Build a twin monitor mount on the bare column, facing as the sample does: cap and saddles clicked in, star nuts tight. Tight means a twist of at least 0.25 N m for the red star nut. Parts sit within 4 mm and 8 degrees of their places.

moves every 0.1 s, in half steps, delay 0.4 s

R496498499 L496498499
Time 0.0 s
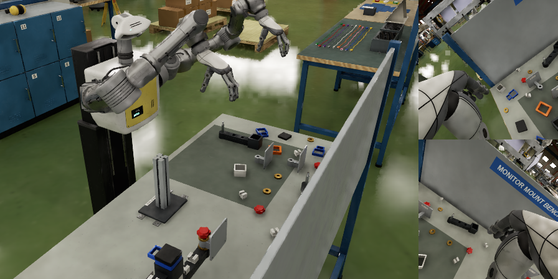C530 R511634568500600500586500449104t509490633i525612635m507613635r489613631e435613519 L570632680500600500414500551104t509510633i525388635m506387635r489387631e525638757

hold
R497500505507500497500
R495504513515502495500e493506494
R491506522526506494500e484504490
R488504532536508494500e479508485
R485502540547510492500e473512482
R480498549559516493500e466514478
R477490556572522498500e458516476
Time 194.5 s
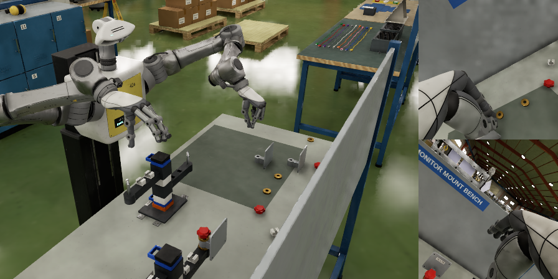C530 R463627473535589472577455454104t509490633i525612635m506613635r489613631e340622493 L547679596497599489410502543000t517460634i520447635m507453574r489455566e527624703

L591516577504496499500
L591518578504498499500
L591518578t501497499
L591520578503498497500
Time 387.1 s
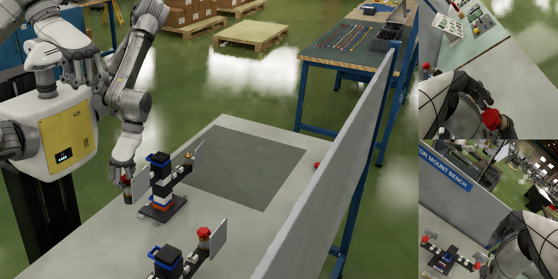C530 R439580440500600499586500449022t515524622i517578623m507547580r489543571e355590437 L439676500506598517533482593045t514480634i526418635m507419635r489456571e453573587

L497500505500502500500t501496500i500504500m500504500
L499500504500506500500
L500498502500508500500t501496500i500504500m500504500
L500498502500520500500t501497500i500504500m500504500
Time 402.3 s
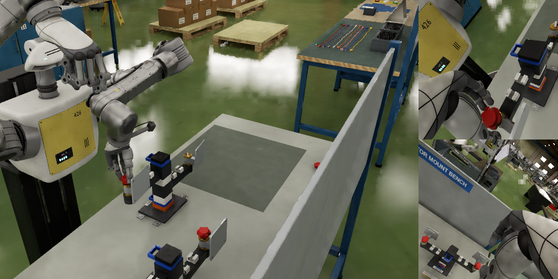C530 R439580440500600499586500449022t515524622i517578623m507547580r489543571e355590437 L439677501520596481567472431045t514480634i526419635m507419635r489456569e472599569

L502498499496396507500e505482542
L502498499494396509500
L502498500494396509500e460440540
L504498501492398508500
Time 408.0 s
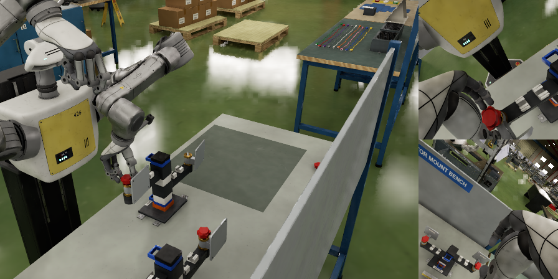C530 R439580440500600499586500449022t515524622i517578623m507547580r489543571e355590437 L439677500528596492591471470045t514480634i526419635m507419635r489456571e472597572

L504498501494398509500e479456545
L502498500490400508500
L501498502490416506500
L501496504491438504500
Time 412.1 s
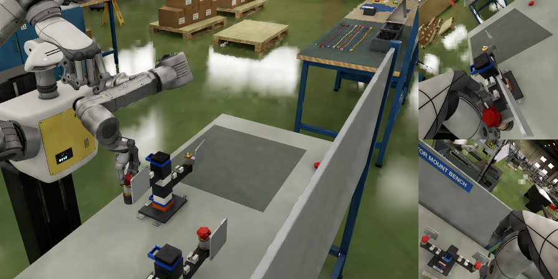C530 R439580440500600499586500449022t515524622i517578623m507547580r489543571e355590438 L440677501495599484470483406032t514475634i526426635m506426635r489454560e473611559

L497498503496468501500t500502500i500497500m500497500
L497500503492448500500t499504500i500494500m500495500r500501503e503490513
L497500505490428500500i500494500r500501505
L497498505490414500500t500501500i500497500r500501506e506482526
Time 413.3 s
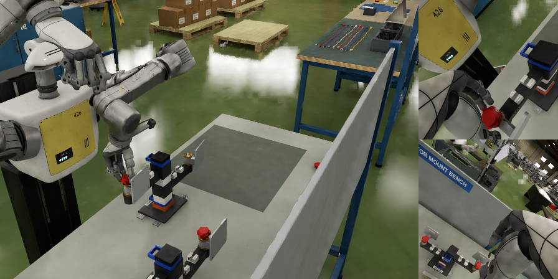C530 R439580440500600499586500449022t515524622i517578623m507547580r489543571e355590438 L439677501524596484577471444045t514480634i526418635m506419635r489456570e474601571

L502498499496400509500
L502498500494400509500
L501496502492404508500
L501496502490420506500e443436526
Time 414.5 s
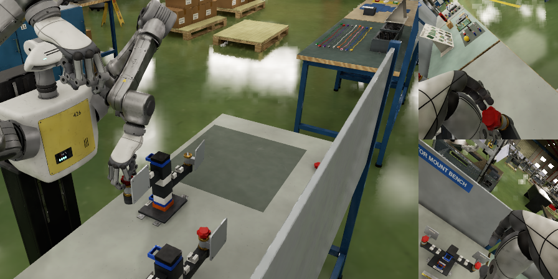C530 R439580440500600499586500449022t515524622i517578623m507547580r489543571e355590437 L439677500508598516547483586045t514480634i526418635m506419635r489457571e458577587

Lt501495500i500504500m500504500
L499498504500504500500m500504500
L499498504500508500500t501496500i500504500m500504500
L499498504500518500500t500501500i500504500m500504500
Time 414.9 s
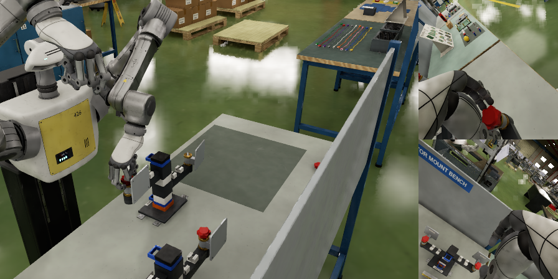C530 R439580440500600499586500449022t515524622i517578623m507547580r489543571e355590437 L440677500508598515547483586045t514480634i526418635m506419635r489457571e458577587

L497498503500532500500m500499500e546540498
L497500503500554500500t500499500i500499500m501500500
L497500505500576500500t501488498i499504499m500505498r500500499e575584485
L499500506500590500500t502477495i499509498m500511497r500500497
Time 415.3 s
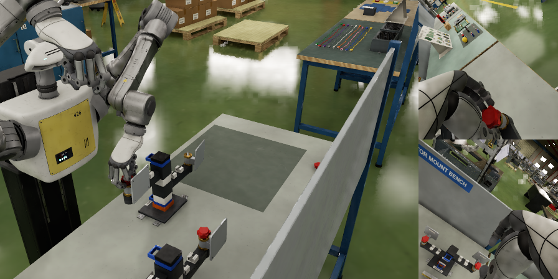C530 R439580440500600499586500449022t515524622i517578623m507547580r489543571e355590437 L440677500509598515552483584036t514476634i526423635m506424635r489457571e461579587

L499500506500600500500t503472491i498513497m499514495e549586456
L497498505500604502500t502473492m500515495r500500497
L497498505502604500500t502474492i498513497m500516495r500500497e516566438
L499498506502604500500t502473492m500515495r500500497e499548434
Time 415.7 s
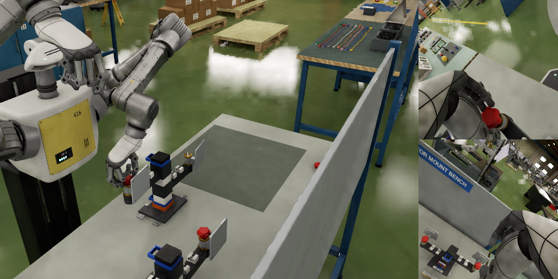C530 R439580440500600499586500449022t515524622i517578623m507547580r489543571e355590437 L439677500514598511579482559035t514475634i526424635m507424635r489457571e472590586

L499498506502604499500t502473492r500500497
L499500506500604498500t502473491r500499497e487534442
L501500506500604498500t502472491r500499497
L501498506500604498500t502472491r500499497e484522453
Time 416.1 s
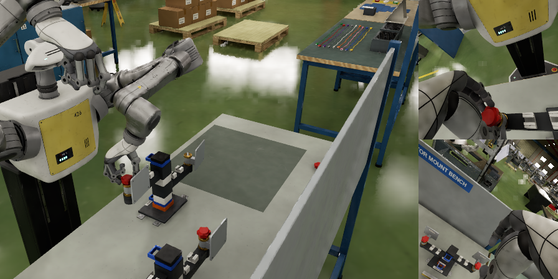C530 R439580440500600499586500449022t515524622i517578623m507547580r489543571e355590437 L440677500517599497598483488032t515473634i525425635m507424635r489456567e480606576

L501498504500604498500t502472491r500499498e480510461
L501500504499604498500t502472491e467472474
L501498504499602498500t502472491r500498499e468460486
L499498504499584496500t502472491
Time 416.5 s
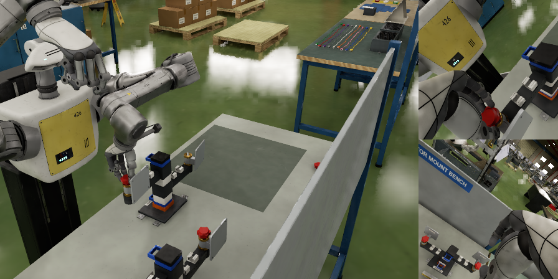C530 R439580440500600499586500449022t515524622i517578623m507547580r489543571e355590437 L440677501508599485553483417032t515474634i525426635m506425635r489455563e477615563

L499498504499562498500t502472491e499504494
L500500502500536498500t501472491
L499500504t501472491
Lt501472491
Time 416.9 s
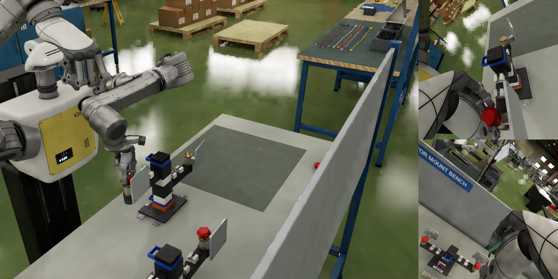C530 R439580440500600499586500449022t515524622i517578623m507547580r489543571e355590438 L440677501496598483481483403032t514474634i525426635m506425635r489454561e473611559

Lt501472491
Lt501478494i499509498m500510497
L499498504498498501500t500493498i500503499m500504499
Lt500501500i500499500m500499500
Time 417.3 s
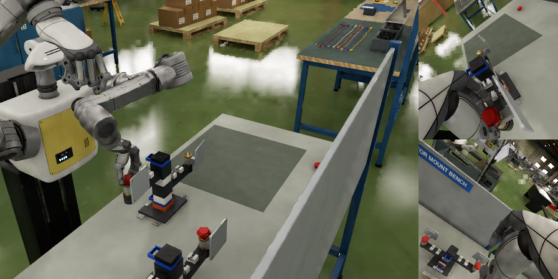C530 R439580439500600499586500449022t515524622i517578623m507547580r489543571e355590437 L440677501493599485460484410032t514474634i526426635m506425635r489453560e473611559

L499500504498496500500
L497498503498492500500i499499500m500499500
L497498503496482501500t500499500i500499500m500499500
L497498505494468501500t500502500i500497500m500497500
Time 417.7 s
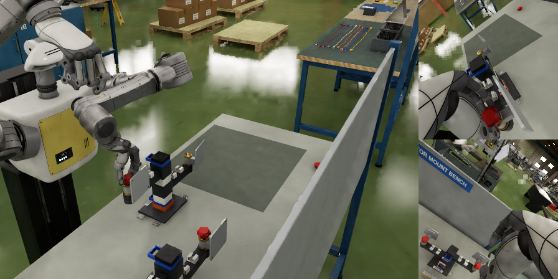C530 R439580440500600499586500449022t515524622i517578623m507547580r489543571e355590437 L440677501493599485461483410033t514475634i526426635m506425635r489453560e473611559

L497500505491446502500t499505499i500494500m500495500r500501503e503490513
L497500505489426502500i500494500m500496500r500503506
L497498505490412500500t500502500i500497500r500503507e505484524
L495498505490404498500t500499500r500502507
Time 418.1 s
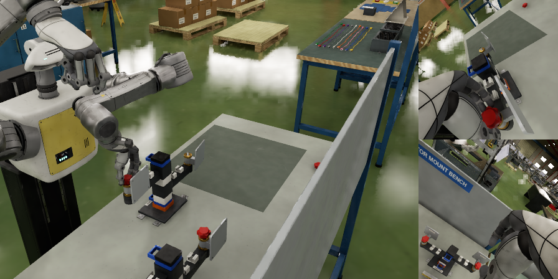C530 R439580440500600499586500449022t515524622i517578623m507547580r489543571e355590437 L440677501494598482471481406037t514477634i526424635m506423635r489453560e473610560

L493496503492400498500i500501500e502478527
L494498501496400499500t500499500r500500503
L496498499498400500500e498474526
L497498497500398502500e495470530
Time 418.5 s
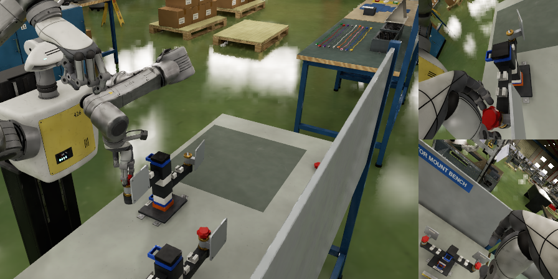C530 R439580440500600499586500449022t515524622i517578623m507547580r489543571e355590438 L439677501508597475526474407047t513481634i526418635m506419635r489456567e474606565

L499496498501398506500e498472534
L500496498500400508500
L502498499498400510500e514488546
L502498499495402511500
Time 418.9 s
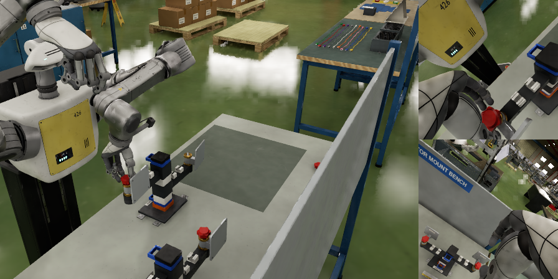C530 R439580440500600499586500449022t515524622i517578623m507547580r489543571e355590438 L439677501526596486583471452045t514480634i526419635m506419635r489457571e473600571

L504498501495420511500e496472544
L501498502494440509500
L499498504495468505500
L499498504498490501500
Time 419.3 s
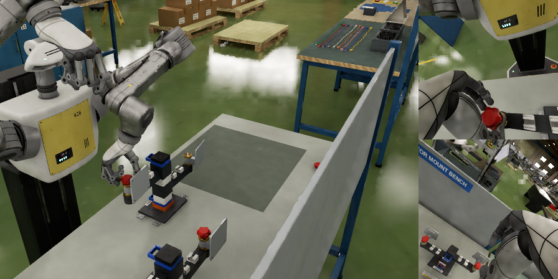C530 R439580440500600499586500449022t515524622i517578623m507547580r489543571e355590437 L439677500522597506594477524045t514480634i526419635m506419635r489456571e474594581

hold
hold
hold
hold
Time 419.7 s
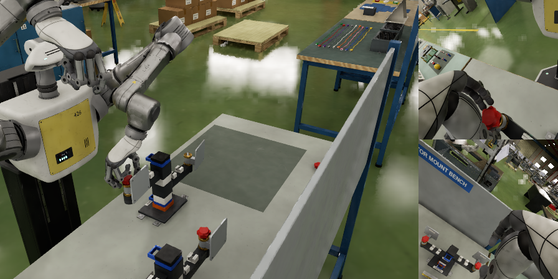C530 R439580440500600499586500449022t515524622i517578623m507547580r489543571e355590437 L439677500514598510580483557045t514480634i526419635m506419635r489456571e472590586

hold
hold
hold
L501498502t500497500i500502500m500503500
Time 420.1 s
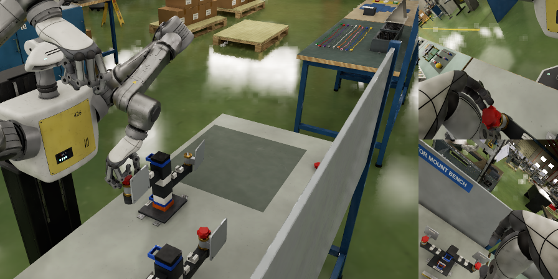C530 R439580440500600499586500449022t515524622i517578623m507547580r489543571e355590437 L440677500514598510580483557045t514480634i526419635m506419635r489456571e472590586

L501498502500502500500t501496500i500504500m500505500
L500498502500504500500
L499498504500508500500t501496500i500504500m500505500
L499498504500520500500i500504500m500499500
L499500504500536500500t500502500e520534484
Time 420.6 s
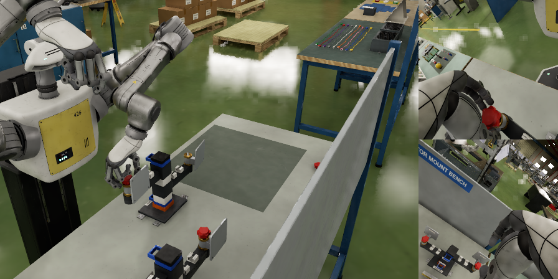C530 R439580440500600499586500449022t515524622i517578623m507547580r489543571e355590437 L440677500514598510580483557042t514479634i526420635m506420635r489456571e472590586

L499500506500560500500t500496499i499501500m500504499
L499498506500580500500t501484497i499506499m500509498r500500498e528560457
L501500504500596500500t502474493i498511497m500513496r500500497e519560445
L501500506500608500500t502474492i499514496m500514495r500500497e507556436
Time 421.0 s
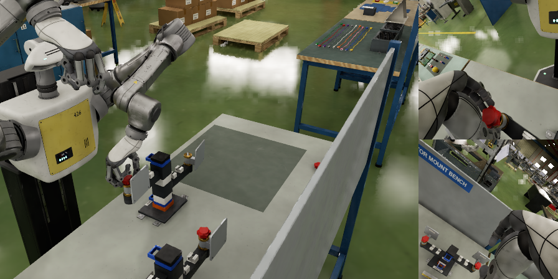C530 R439580440500600499586500449022t515524622i517578623m507547580r489543571e355590437 L440677500515598508587482547036t514476634i526424635m506423635r489456571e475594584

L499500506502612500500t502474492i498515496m500515495r500500497
L501500506502612499500t502475492m500515495r500500497e490542436
L503498507500610498500t502474492r500500497e484526445
L501498506500612498500t502474492r500499497
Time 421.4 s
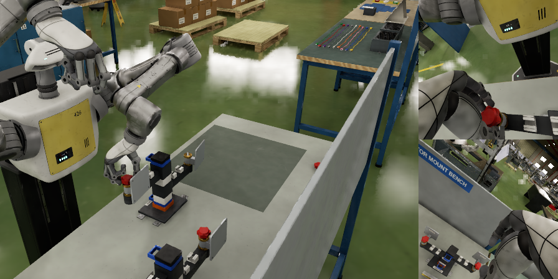C530 R439580440500600499586500449022t515524622i517578623m507547580r489543571e355590437 L440677500517598497597483486032t515473634i525424635m506424635r489456569e479606574

L503500505500612498500t502473492i499513497r500499497e484518461
L503500505499612498500t502473491r500499497e471480475
L503498505499612498500t502473491e470460489
L503498505500608498500t502472491i498512497r500499498e487482495
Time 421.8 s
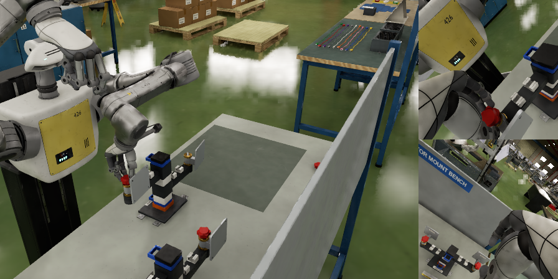C530 R439580440500600499586500449022t515524622i517578623m507547580r489543571e355590437 L440677500510599486562483424032t515474634i525425635m506425635r489456565e477612565

L501498502500590498500t502472491m500513496
L501500502498566500500t502472491r500499499
L501498504498536500500t502472491
L499498504498512500500t502472491
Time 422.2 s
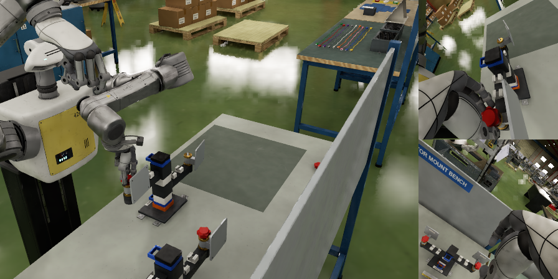C530 R439580440500600499586500449022t515524622i517578623m507547580r489543571e355590438 L440677500496598483483483403032t514474634i526426635m506426635r489455562e473610560

Lt502472491i498511497
Lt502472491
Lt501478494i499509498m500509497
Lt500493498i500503499m500503499
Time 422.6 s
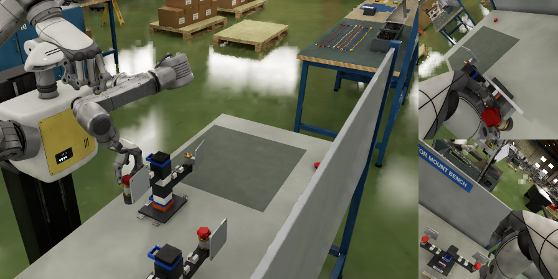C530 R439580440500600499586500449022t515524622i517578623m507547580r489543571e355590438 L440677500489599487438483424032t514475634i526427635m506426635r489454560e474612560

L499498504500498500500t500501500i500499500m500499500
L499498504500496500500e498496501
L499498504500494500500i500499500m500499500
L499498504500484500500t500499500i500499500m500499500
L497498503502470499500t500502500i500497500m500497500
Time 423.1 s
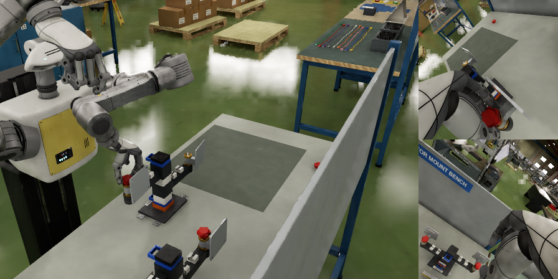C530 R439580440500600499586500449022t515524622i517578623m507547580r489543571e355590437 L440677500489599487437483424034t514476634i526426635m506425635r489454560e474612560

L497498503505452497500t499504500i500495500m500495500r500501503
L498498501505434497500r500501506e483488486
L498498501507420497500t500501500r500501506
L498498501510414500500r500501506e490494491
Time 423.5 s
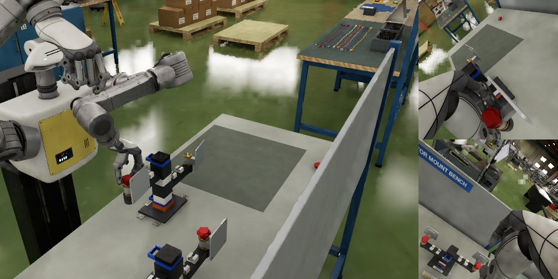C530 R439580440500600499586500449022t515524622i517578623m507547580r489543571e355590438 L440677501491599487448484416038t514478634i526424635m506423635r489454560e472611559

L498498501510412502500i499499500r500501505
L500498502508414502500e503498505
L500498502508428502500
L500498502505446503500
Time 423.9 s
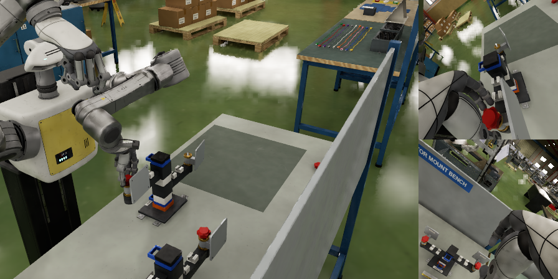C530 R439580440500600499586500449022t515524622i517578623m507547580r489543571e355590438 L440677501500600490502491400045t513480634i526419635m506419635r489456567e469608557

L500498502501470502500r500500501e506502508
hold
hold
hold
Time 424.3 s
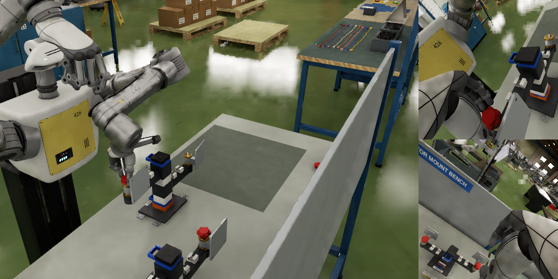C530 R439580440500600499586500449022t515524622i517578623m507547580r489543571e355590438 L440677500502600497554496416045t514480634i525419635m506419635r489456571e470607559

hold
Lt500497500i500502500m500503500
L499498504500500500500t501495500i500504500m500505500
Lt501495500
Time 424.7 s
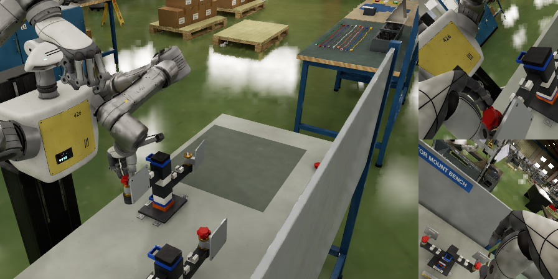C530 R439580440500600499586500449022t515524622i517578623m507547580r489543571e355590438 L440677500502600497558497418045t514480634i525419635m506419635r489456571e470607559

Lt501496500i500504500m500505500
Lt500501500i500504500m500505500
Lm501500500
Li500504501
Lt500499500i500499500m500501499
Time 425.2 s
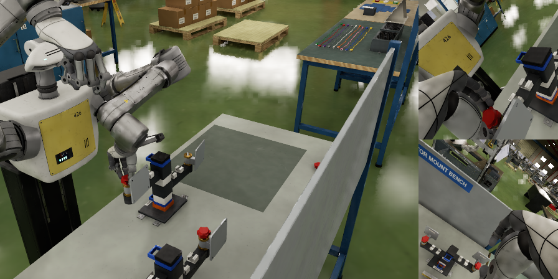C530 R439580440500600499586500449022t515524622i517578623m507547580r489543571e355590438 L440677500502600497558497418037t514476634i525422635m506424635r489456571e470607559

Lt501484497i499506498m499509497r500500499
Lt503468491i498514496m499516495r500500497
Lt503465488i498517495m499518493
Lt503465488i498517495m500519493r500500497
Lt503464487i498518495m500520493r500500497
Lt504463486m499520492r500500497
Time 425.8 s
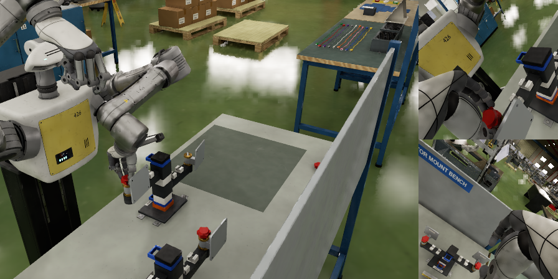C530 R439580440500600499586500449022t515524622i517578623m507547580r489543571e355590438 L440677500502600497558497418033t514475634i525426635m506425635r489456571e470607559

Lt504462486r500500497
L500500502500504500500t504461485i498519494m499521492r500499497
L499500504500514500500t504460484m500521491r500499497
L499500504500524500500t504458482i498521493m500523490r500499497
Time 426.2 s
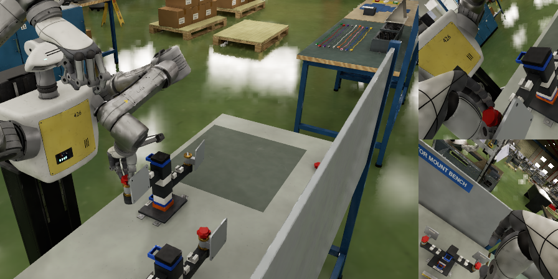C530 R439580440500600499586500449022t515524622i517578623m507547580r489543571e355590438 L440677500502600497558497418031t514474634i525427635m507426635r489456567e470607559

L501500504500528500500t505455480i497522492r500499497e495506487
L501500504498528500500t505454479i497523492m499524489
L501500504498528500500t505454479r499499499
L501500504500524500500t505454479
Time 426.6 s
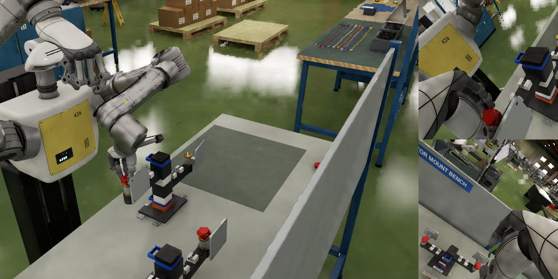C530 R439580440500600499586500449022t515524622i517578623m507547580r489543571e355590438 L440677500501600497552497414031t515474634i526427635m506427635r489455563e470608558

Lt505454479
Lt505454479
Lt505454479
Lt505454479
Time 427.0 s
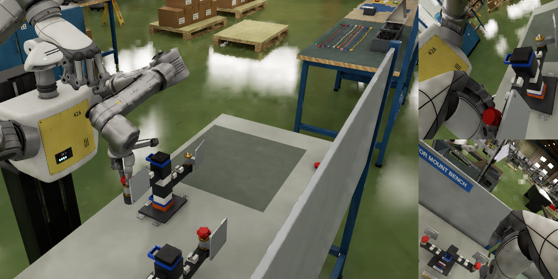C530 R439580440500600499586500449022t515524622i517578623m507547580r489543571e355590437 L440677500500600497533497406030t515474634i526427635m506427635r489454560e469609556

L501500504498504500500t505454479
L501500504498516500500t504454479e495500495
L501500504500524498500t504454479
L501500504500528498500t504454479
L501500504500528500500t504454479
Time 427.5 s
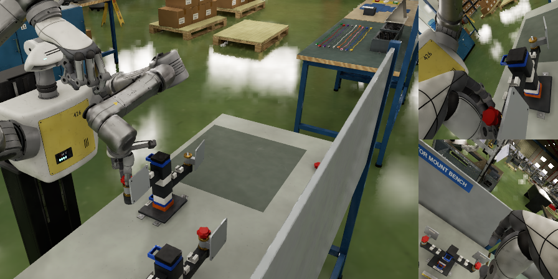C530 R439580440500600499586500449022t515524622i517578623m507547580r489543571e355590437 L440677500500600497530497405030t515474634i526427635m506427635r488454560e469609556

L501500504498528500500t504454479
L501500504498524500500t504454479
Lt504454479e495500495
L501500504500504500500t504454479
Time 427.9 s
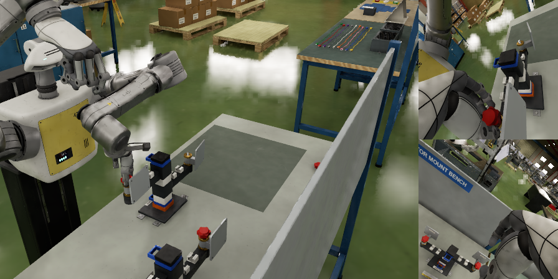C530 R439580440500600499586500449022t515524622i517578623m507547580r489543571e355590438 L440677500500600497512497401030t515474634i526427635m505427635r488454560e468609554

Lt504454479
Lt504454479
L501500504498504500500t504454479
L501500504498516500500t504454479
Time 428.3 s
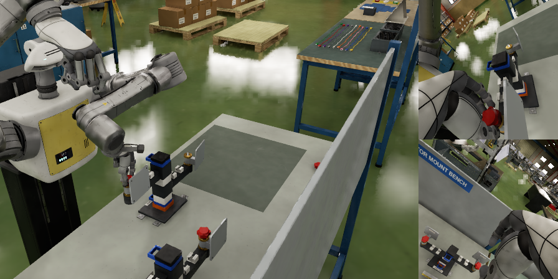C530 R439580440500600499586500449022t515524622i517578623m507547580r489543571e355590438 L440677500500600497499497400030t515474634i526427635m505427635r488454560e468610554

L501498504500524498500t503454479e495500495
L501498504500528498500t503454479e487486495
L501500504498528500500t503454479e486480499
L501500504498528500500t503454479
L501498504500524500500t503454479
